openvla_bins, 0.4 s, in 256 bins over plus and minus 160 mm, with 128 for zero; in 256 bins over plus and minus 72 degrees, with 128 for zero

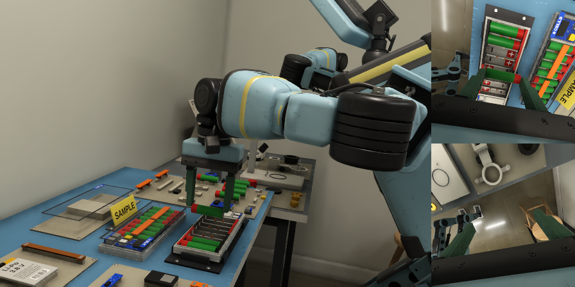R 461 -125 1649, -9 98 18, 40 -13 91, 110. L -14 116 795, -9 98 19, -96 -14 25, 64. Base. Camera 341, 9 -98 -18

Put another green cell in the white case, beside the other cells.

128 128 128 128 128 128 255 128 146 107 128 128 128 137 128 128 128
